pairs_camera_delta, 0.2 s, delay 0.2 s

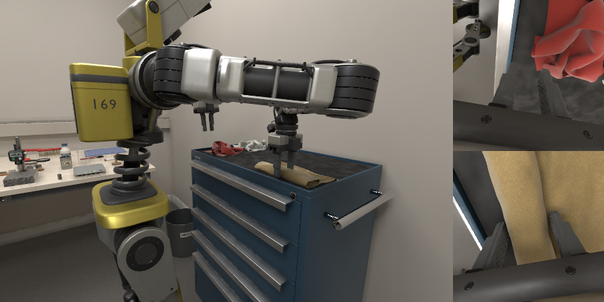R 186 66 697, 0 98 20, 82 -11 56, 52. L -84 -104 996, 10 99 5, 82 -11 56, 26. Base. Camera 614, 0 -98 -20

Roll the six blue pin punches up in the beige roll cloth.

R: position x=+0 y=-13 z=-3 | base forward=+0 left=+0 turn_left=+0.0
